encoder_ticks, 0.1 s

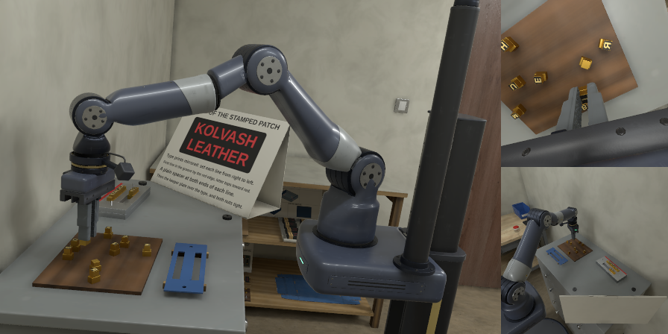R joints -25 58 45 0 76 -143, 631 263 1030, 1 1 -100, 21 98 1, 11. Torso joints 587. Base. Camera 376 1059 1379, -5 -97 -23, -99 2 11
1764,2706,2558,2049,2914,423,11,587,0,0,2048

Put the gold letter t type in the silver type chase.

1822,2666,2630,2048,2883,507,7,587,0,0,2048
